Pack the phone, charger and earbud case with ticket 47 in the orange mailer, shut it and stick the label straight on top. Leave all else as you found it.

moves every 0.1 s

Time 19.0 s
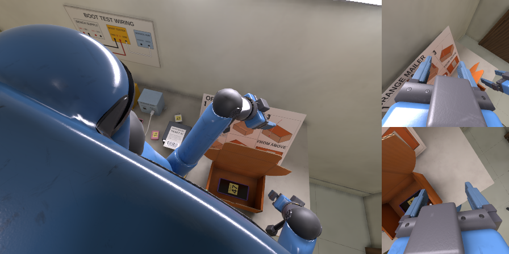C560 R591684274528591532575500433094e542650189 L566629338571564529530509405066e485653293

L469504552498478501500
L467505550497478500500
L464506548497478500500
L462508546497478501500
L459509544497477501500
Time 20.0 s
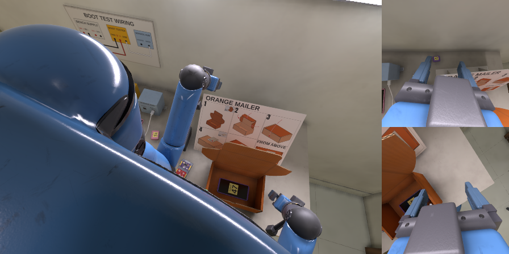C560 R591684274528591532575500433094e543650189 L521639384532572562591497458066e481652298

L457532527491479501500
L458537523490480501500
L461543517489481501500
L465548511487482501500
L470552504486484502500
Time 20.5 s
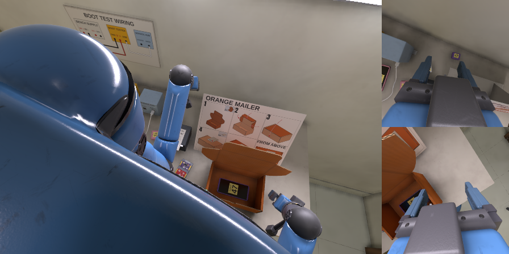C560 R591684274528591532575500433094e543650189 L499661394510585552600492494066e479652299

L474554498485486502500
L477555491485488502500
L480555486485489503500
L484554484486491503500
L488550486488493502500
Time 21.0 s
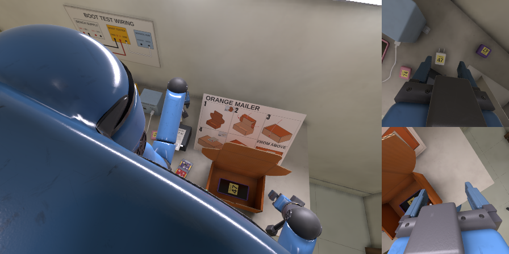C560 R591684274528591532575500433094e543650189 L488690387497596528599498516066e477653298

L493538492493496501500
L498525498497498501500
L500513500
L501506501
L501504501
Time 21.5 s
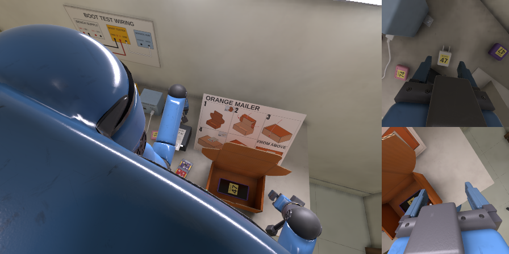C560 R591684274528591532575500433094e543650189 L487699385495597523598500519066e477653297

hold
hold
L500509502500501500500
L500517502500502500500
L500525501500503500500
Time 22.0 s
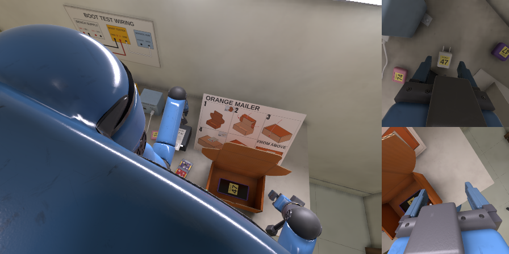C560 R591684274528591532575500433094e543650189 L486704385496597524599500517066e477653297

L500530501501503500500
L501526501
L501518501500501500500
L501510501
hold
